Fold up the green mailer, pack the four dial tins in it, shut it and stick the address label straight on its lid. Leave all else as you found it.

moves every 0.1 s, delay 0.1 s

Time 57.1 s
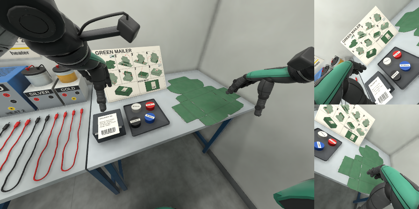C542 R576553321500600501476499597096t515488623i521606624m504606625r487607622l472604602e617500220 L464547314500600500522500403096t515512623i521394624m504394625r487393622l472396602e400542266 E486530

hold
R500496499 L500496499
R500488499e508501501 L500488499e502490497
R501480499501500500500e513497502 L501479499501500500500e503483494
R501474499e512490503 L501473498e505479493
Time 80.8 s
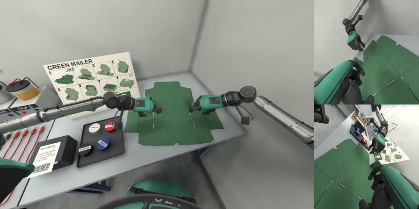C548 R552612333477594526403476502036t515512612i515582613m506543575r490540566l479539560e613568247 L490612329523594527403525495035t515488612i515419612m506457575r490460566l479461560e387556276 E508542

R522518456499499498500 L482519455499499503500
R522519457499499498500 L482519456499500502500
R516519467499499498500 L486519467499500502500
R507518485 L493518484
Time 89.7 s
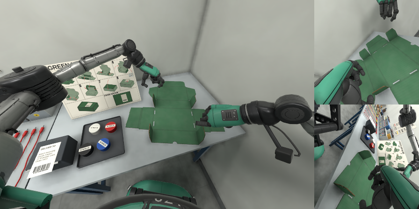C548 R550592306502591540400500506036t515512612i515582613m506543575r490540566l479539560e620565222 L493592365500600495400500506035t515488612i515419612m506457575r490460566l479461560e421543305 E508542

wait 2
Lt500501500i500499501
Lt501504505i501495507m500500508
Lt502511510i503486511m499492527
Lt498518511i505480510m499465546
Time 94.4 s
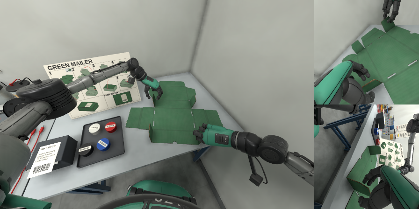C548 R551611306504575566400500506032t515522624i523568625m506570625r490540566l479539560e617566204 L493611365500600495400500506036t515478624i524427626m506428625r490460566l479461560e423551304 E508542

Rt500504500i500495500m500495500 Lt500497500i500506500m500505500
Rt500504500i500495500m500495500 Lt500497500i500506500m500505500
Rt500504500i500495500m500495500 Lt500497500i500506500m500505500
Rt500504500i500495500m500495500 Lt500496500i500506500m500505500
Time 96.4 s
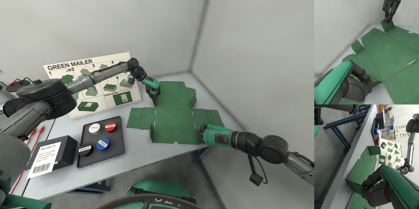C548 R551611306504575566400500506000t515538623i523550626m505549623r490540560l479539556e617566204 L493611365501600495400501506000t515462623i523450625m506449624r490460561l479460555e423552304 E508542

Rl502499504
Rl502499504 Lr500499497l500500498
Rl502499503 L499499500500500501500
Rl502499504
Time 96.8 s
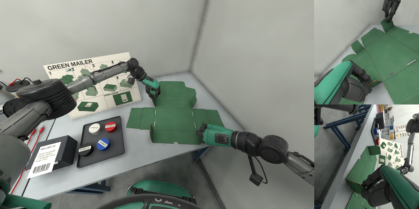C548 R551611306504575566400500506000t515538623i524550626m505549623r490540560l481537563e617566204 L493611365501600495400501506000t515462623i523450625m506449624r490459558l479460553e423552304 E508542

Lt504465481r500499499l500499499
L500500501
hold
Lm499516490r499499499l500499499
hold
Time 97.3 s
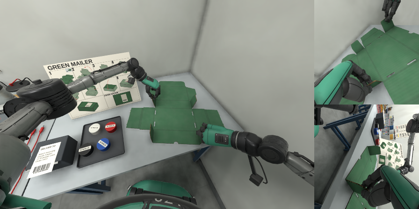C548 R551611306504575566400500506000t515538623i524550626m505549623r490540560l481536566e617566204 L493611365500600494400500506000t515462623i523450625m506449624r490458556l478459551e423551304 E508542

hold
R499499504496500500500 L503499495509499500500e483496496
R498497508491499500500 L507498490517499500500
R498494511486499501500 L505498487520500499500
R500493513482500501500 L502499486520500499500
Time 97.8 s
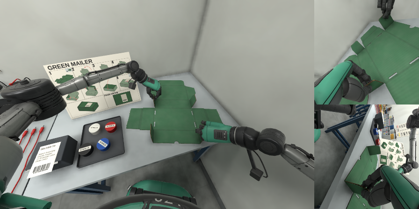C548 R551611308503581559400500505000t515538623i524550625m505549623r490540560l481536566e617568208 L495610363500599511400500505000t515462623i523450625m506450624r489458556l478458551e417550302 E508542

R501494514480500501500 L500500486519500499500
R500495514480500501500 L500501486519501499500
R500496514480500501500l500498504 L499502485520501499500
R500498515480500501500 L499504484520501500500
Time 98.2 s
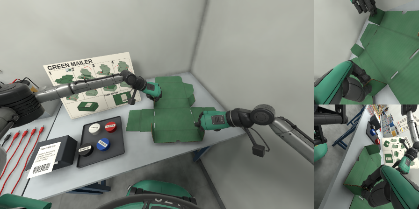C548 R551609312501594533400500505000t514538623i523549625m505550623r490540560l481536566e615574224 L495610358502592539400500504000t515461623i523450625m506450624r489458556l478458551e405549296 E508542

R500499515480501501500 L499505485518501500500
R500500515480501500500i494482491l502499504 L500505486515501499500
R501502516481500500500i495483491 L500506487507500499500e492504492
R501505516483500501500l502500504 L500508487498500500500
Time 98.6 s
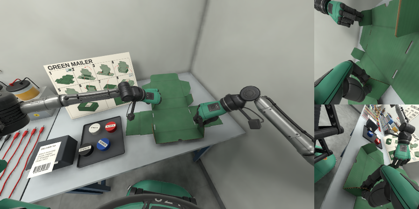C548 R551608318500600504400500505000t513537623i523547625m505551623r490540560l481533571e609577242 L495610353503580560400501505000t514461623i523449625m506449625r489458556l478458551e398551290 E508542

R502508516490501504500 L500511487492501501500t506467482i494521489r500499500
R504511516498501506500 L500514487489501501500
R505515515502501506500 L499519487488500502500t507466481i495520490
R505519515504501506500 L499522487488500502500
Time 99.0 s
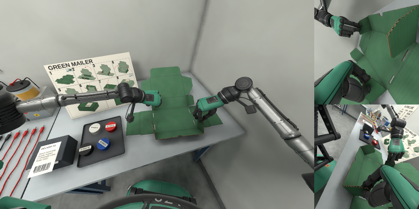C548 R552608324494600494400494504000t514538623i523548625m505551624r490540560l481533574e603578252 L495610349504584554400501505000t512461623i524448626m506450624r490457556l478458551e397549291 E508542

R504523514505501507500l501500504 L498526489488500502500
R503525513506501507500 L497526492489501501500
R504524509505501506500l501500504 L496526495491501502500
R503522506503501504500 L496524499
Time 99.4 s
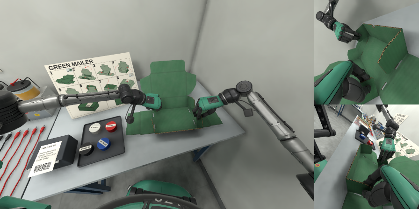C548 R552612330483599503401483504000t513539622i523550626m505551624r490540560l481533577e602580252 L495614344503590544400502505000t514459622i523446626m506450624r490457556l478458551e397550291 E508542

R502518503498500502500
R501515501493499501500 L496515504
R501514501488500500500 L496513505
R501514501483500500500
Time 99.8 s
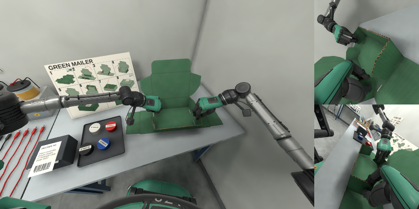C548 R553614332479598499402479505000t513540622i523551626m505552624r490540560l481533579e600581253 L496617343503591542400501505000t516459622i523445627m506450623r490457556l478458551e398550291 E508542

R501514500481500500500
R501511501483500500500
R500511499489500499500
R498513499
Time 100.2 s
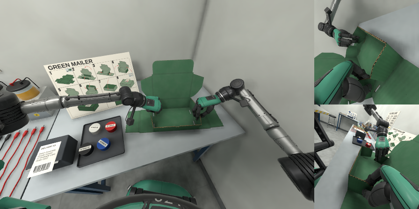C548 R553615331478595477403480510000t514540622i523552626m505551624r490540559l483532577e595578262 L495617343503591542400501506000t517459622i523446626m506450623r490457556l478458551e398550291 E508542

Rl500502503
Rl499503504
Rl499504505
Rl498504505
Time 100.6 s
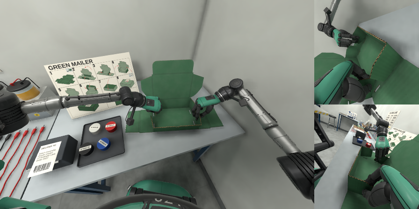C548 R552615332478595477402480510000t513540622i523552626m505552624r490540559l483532578e595578263 L495617343503591542400501506000t517459622i523446626m506450623r490457556l478458551e398551291 E508542

Rl498504505
R500513500499498499500 L496506501499495501500
R499513501505496499500 L493502496500490501500
R499512502509496500500 L494501494500490501500
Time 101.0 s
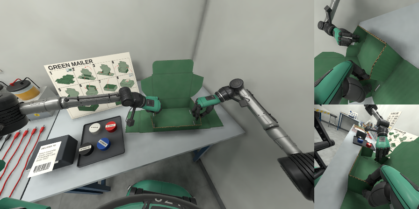C548 R552615331479596480402480507000t514540622i523552626m505551624r490541560l483534580e595578262 L494617342501590543400501501000t516459622i523447626m506449624r490457556l478458551e397551291 E508542

R499510502510496500500
R500508502511495500500l501497496 L498505499499498500500
R500507502513495500500l501495492 L499509498
R501505502510497500500l502495492 L499512497
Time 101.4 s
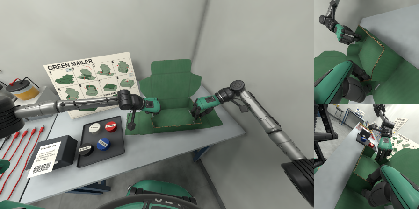C548 R552616332480598496402479497000t515541622i523552626m505552625r490540559l481534581e596580258 L493617340499590543400501495000t515459622i523447626m506449624r490457556l478458551e395551288 E508542

R501505502505499499500l501499497 L498514497
R501505502500500499500l501501502 L498513498
R501505502496500500500t505531483
R501506503491500500500
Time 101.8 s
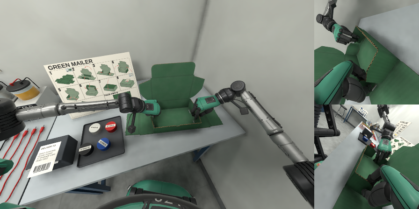C548 R552616333480598500402480494000t515541622i523552626m505552625r490540559l481532577e597580257 L493619339499590544400501495000t516459622i523447626m506449624r490457556l478458551e395553288 E508542

R501506504486500499500
R501507504483500498500
R501507503482500498500
R500507501487500498500l501502501
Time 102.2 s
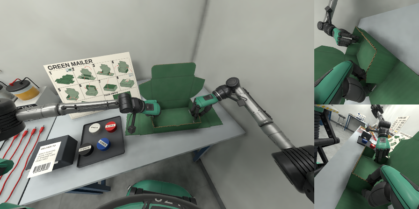C548 R552616333481596479402480497000t515540622i523552626m505551624r490540559l482532578e593577265 L493619338499590544400501495000t516459622i523447626m506449624r490457556l478458551e395553287 E508542

R499508500l500503502
R499509499497501499500l500504502
Rl500504503
hold
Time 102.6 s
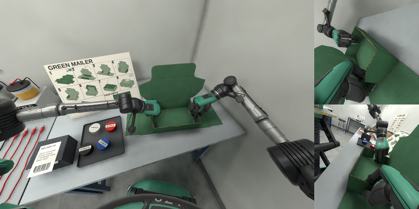C548 R551616333481595474402480498000t514540622i523552626m505552624r490541560l483533578e590576268 L493619339499590544400501495000t516460622i523447626m506449624r490457556l478458551e395553288 E508542

Lt506467482i495521490
hold
R500510501499500498500 L498505500498497501500
R500509501505499497500 L497502498498494501500
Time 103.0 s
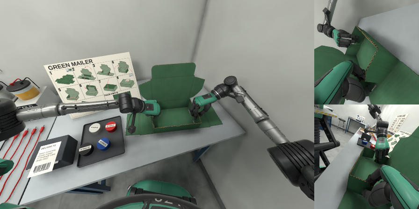C548 R551616333482595475402480498000t514540622i523552626m505552624r490541560l483534579e590576268 L493619339499590544400501494000t516460622i524447626m506449624r490457556l478458551e395553288 E508542

R500507500509498496500 L497501497498494501500
R501505500512498496500l500497498 L498502498498497501500
R501504500513497496500l502495495 L499504499t506466481i495519491m498517490
R501503500514497496500l501497497 L499506499
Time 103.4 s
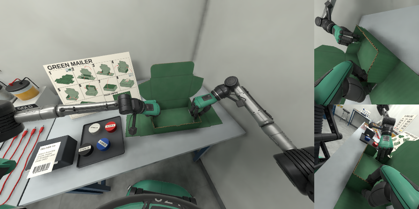C548 R551616334487599491401486491000t515540622i523552626m505552625r490540559l481534580e593578263 L493618337496590543401501489000t516460622i524448626m506449624r490457556l478458551e395554286 E508542

R500503501509498497500 L499507499
R501504502501500498500l501501501 L499508499
R501506503492501498500 L499508500
R501507504486502498500
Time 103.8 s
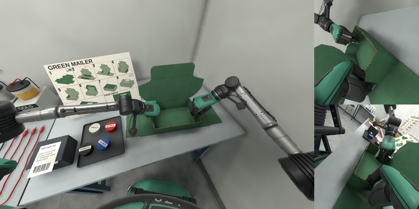C548 R551616334491600497401491488000t515540622i523552626m505552625r490540559l481532578e595578261 L493619337496590543401501489000t516460622i522448626m507449624r490457556l478458551e395554287 E508542

R501507503483502497500
R500506502483502497500
R500507501487502497500l501502501
R499508500l500503502
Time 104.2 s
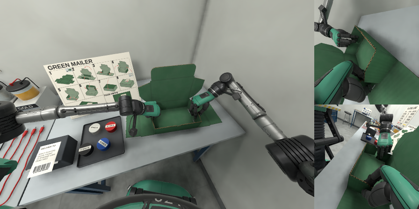C548 R551616335493597475401491493000t515540622i523552626m505551624r490540559l483531577e589574270 L493620337496590543401501489000t516460622i522448626m507449624r490457556l478458551e395554287 E508542

R498509499l499505504
Rl498506505 Lt507465480i497519491
Rl498505506
R500510500l497505507
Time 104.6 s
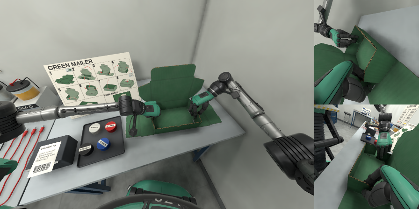C548 R551616335494596474401492493000t514540622i523551626m505551624r490541559l483533577e588574271 L493620337496590543401501489000t516460622i522448626m507449624r490457556l478458551e395554287 E508542

hold
hold
R499510500496501500500 L498503503
R499510501496502500500 L498502506
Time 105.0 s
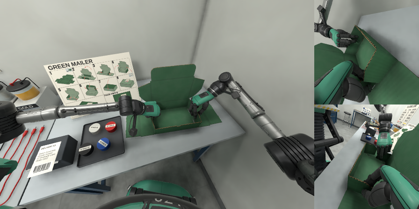C548 R551616335494597475401492493000t514540622i523551626m505551624r490541560l483534579e589574271 L493620337496590543401501489000t516460622i522448626m507449624r490457556l478458551e395554287 E508542

R499510501496504499500 L498502512498502500500
R499510501496506499500 L498502517499505500500
R499510501496508500500 L498501521499507501500
R499510501496509500500 L499501523499508501500
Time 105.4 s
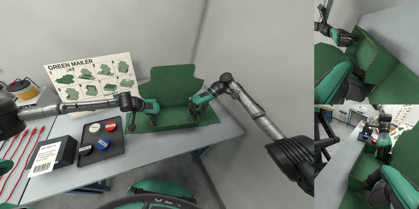C548 R550615335491596475400491500000t515540622i523552626m505551624r490541560l482534580e589575270 L492620341498590543400500494000t517460622i522447626m507450623r490457556l478458551e396553288 E508542

R500511501497508500500 L501500523499509500500e509490511
R501510501497507500500 L501500519499508500500e508491510
R501510500 L501500512
Rl502497496
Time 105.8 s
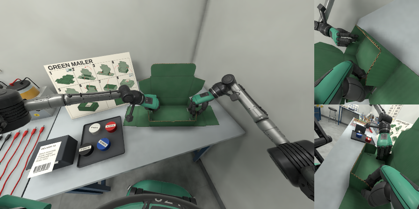C548 R550616336488596476401490511000t516540622i523553626m505550623r490541560l482535581e591576268 L493620349502591542400500506000t518459622i522447626m507451623r490457556l478458551e399549292 E508542

R501510499497500500500l502495494
Rl503496494 Lt503466480
Rl503497494
Rl502500499
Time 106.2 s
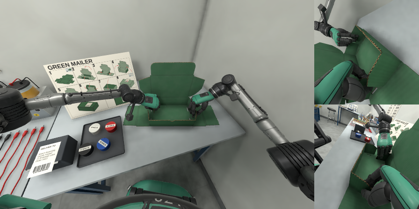C548 R550616336487596475401490511000t516540622i523553626m505550623r490540559l483530575e590576267 L493620349502591542400500506000t518459622i522446626m507451623r490457556l478458551e400549292 E508542

Rl500502503
hold
R500507498l498505506 L498502500
R497508501498498500500l498505507 L496502499500498500500
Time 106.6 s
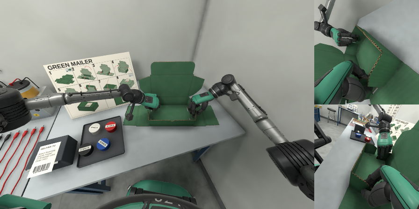C548 R550616336487596474401490511000t516540622i523553626m505550623r490540559l483530575e590576268 L493619350502591542400500506000t518459622i522446626m507451623r490457556l478458551e400549292 E508542

R494508503498496500500l497505507 L494503499500497500500
R493507504499496500500l498504506 L493504499499497500500
R494505503500497500500l501500499 L492504499499497500500t503466480i497519491m498517489
Rl502498497
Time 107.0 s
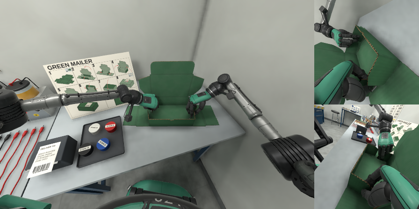C548 R547617338488596473401490507000t516540622i523552626m505551624r490540560l480536583e587575270 L490619349501590543400500502000t517459622i522447626m507449624r490457556l478458551e398549291 E508542

hold
R500504501
hold
hold
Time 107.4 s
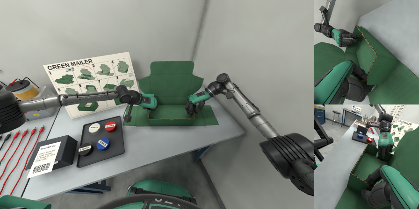C548 R547617338488595472401490506000t515540622i523552626m505551624r490540559l481533580e586575272 L490619349501590543400500501000t516459622i522447626m505449624r490457556l478458551e397549290 E508542

R500503499506500502500
R501503498512500503500
R502503497514500504500e516509479
R502504498514500504500
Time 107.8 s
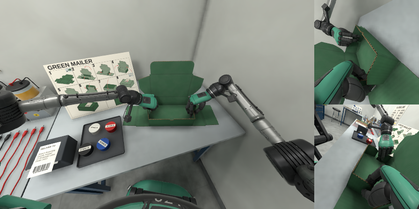C548 R547617338486598483401486504000t515540622i523552626m505551624r490540559l481533580e589577268 L490619349501590543400500501000t516459622i522447626m505449624r490457556l478458551e397549290 E508542

R502504498514500504500
R502505498513500503500
R502505499509500502500 Li498517492
hold
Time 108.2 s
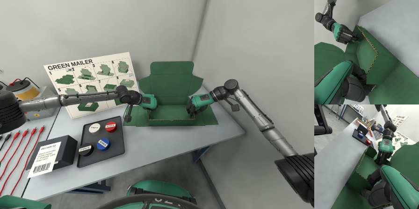C548 R547617338481598501402481500000t515540622i523552626m505551625r490540559l481533580e594580261 L490619349501590543400500501000t516459622i522447626m505449624r490457556l478458551e397549291 E508542

Li499518492
Li501520491
Rl501503506
Lt504466480i499518492
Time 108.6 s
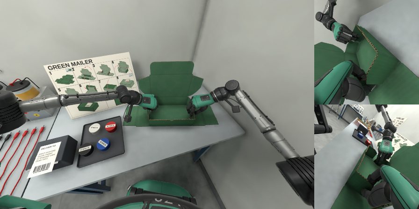C548 R547616338480598503402480500000t516540622i523552626m505551625r490540559l481533580e594580259 L490619349501590543400500501000t517459622i523447626m505449624r490457556l478458551e397549291 E508542

Rl500503506 Li496514494
Rl500502505
Rl500502504
Rl500502504
Rl500502504
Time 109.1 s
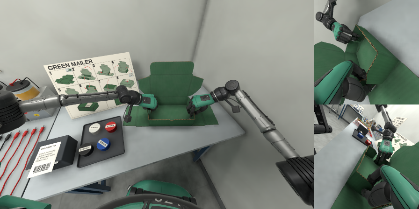C548 R547616338480598502402480500000t516540622i523552626m505551625r490540559l481537589e594580259 L490619349501590543400500501000t517459622i524447626m505449624r490457556l478458551e397549291 E508542

hold
hold
hold
R506506501503503502500 L499505500
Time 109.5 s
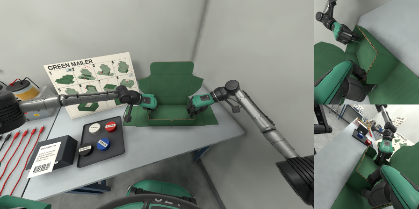C548 R547616338480598502402480500000t516540622i523552626m505551625r490540559l481539593e594580259 L490619349501590543400500501000t517459622i524447626m505449624r490457556l478458551e397549291 E508542

R510507501504505504500 L499506499
R513507499503507504500 L499506499
R512506498501507504500
R509506499500504502500
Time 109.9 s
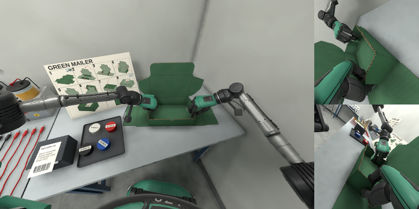C548 R549617338476597507403476505000t517541622i524554627m505550624r490540559l481539593e596582256 L490620349501590543400500501000t517459622i524447626m505449624r490457556l478458551e397549290 E508542

hold
hold
hold
R503506502493500501500
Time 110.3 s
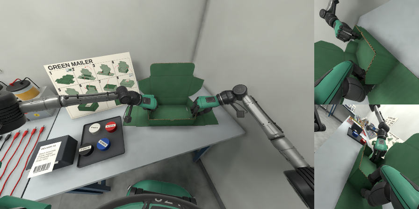C548 R551617337475597507404474509000t518541622i524554627m505549624r490540559l481539593e597582254 L490620349501590543400500501000t517459622i524447626m505449624r490457556l478458551e397549290 E508542

R504506503485499502500
R504505504483497502500
R502505503484497502500
R500506503485496501500l498501502
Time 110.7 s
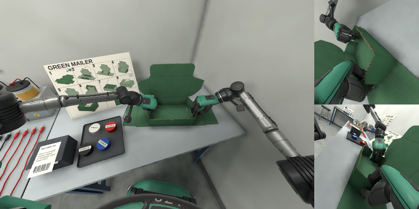C548 R552617338473596490404474511000t518541622i524555627m505549623r490540559l483538592e594579261 L490620349501590543400500501000t517459622i524447626m505449624r490457556l478458551e397550290 E508542

R498507503486495500500l496502504
R495508503489494500500l493505507 L500503501
R493510503492495500500l490507508
R490510502494494499500m500488493l489507508
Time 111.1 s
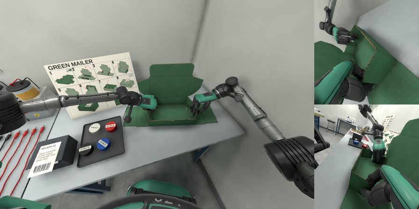C548 R551616339473593474404474509000t518540622i523554627m505548622r490540559l488537591e588575271 L489621349501590543400500501000t517459622i524447626m505449624r490457556l478458551e397550291 E508542

R487510501495493497500l491508508
R486508500496492497500
R488504499499491497500l502491492
R492503497504494498500l502490492 Lt502465479i496516493
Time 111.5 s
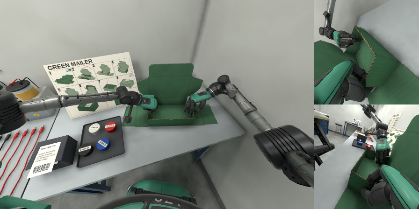C548 R546617339478592467403477501000t518540622i523553626m505550623r490540560l479545599e582571276 L490620348501590543400500501000t517459622i524446626m505450623r490457556l478458551e397549290 E508542

R497502497508499499500i495478490m499485491l503491492
R501502497510502499500l502495494
R503503498510504500500t503531483l501499498
R504503498509505500500m499484490l500503502
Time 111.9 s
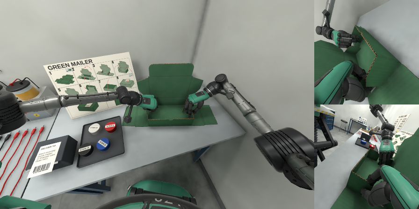C548 R545617339482595476402480494000t517541622i523553626m506551624r490540560l482534590e584574274 L490620349501590543400500501000t517459622i524446626m505450623r490457556l478458551e397549290 E508542

R504504498510506500500
R504504497514506500500
R505504497516505500500
R504504498511503500500
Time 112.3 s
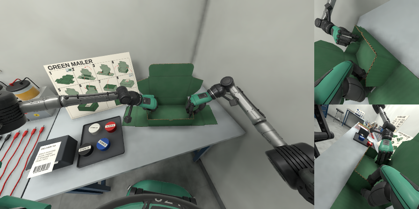C548 R546617339481598493402481498000t518541622i523553626m505550624r490540560l482537591e591579265 L490620349501590543400500501000t517459622i524447626m505450623r490457556l478458551e397550290 E508542

hold
hold
hold
hold
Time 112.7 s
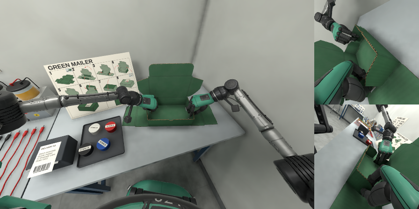C548 R547617338481598502402481499000t518541622i523553626m505550624r490540560l482537591e594580260 L490620349501590543400500501000t517459622i524447626m505450623r490457556l478458551e397550290 E508542

Rl501496494
hold
Rl501497494
Rl500499495
Rl500499496
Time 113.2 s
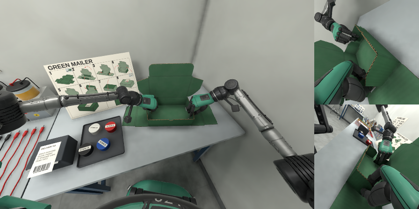C548 R547617338481598502402481499000t518541622i523553626m505550624r490540559l482533584e593580260 L490620349501590543400500501000t517459622i524447626m505450623r490457556l478458551e397550290 E508542

Rl500499496
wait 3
R498506502496500500500
R497506503491500500500
R497507504487500500500
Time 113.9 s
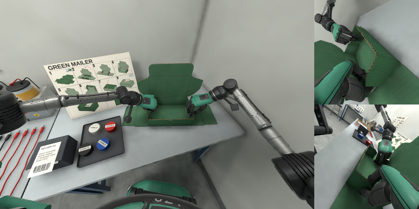C548 R546617339481598497402481499000t518541622i523553626m505550624r490540559l481533581e592580262 L490620349501590543400500501000t517459622i524447626m505450623r490457556l478458551e397550291 E508542

R499507504485500500500
R500507503485501499500l501501497
R500508502486501499500l501501496
R499507500491500500500
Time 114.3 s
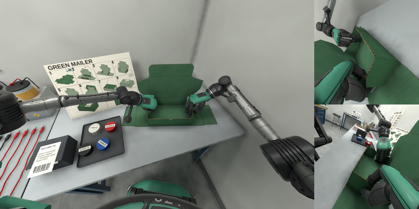C548 R546618339481595477402481504000t518541622i523553626m505550624r490540559l482533580e587576270 L490620349501590543400500501000t517459622i524446626m505450623r490457556l478458551e397550290 E508542

R498505499496500500500l501501496
Lt501465478m499516490
Rl501500499
hold
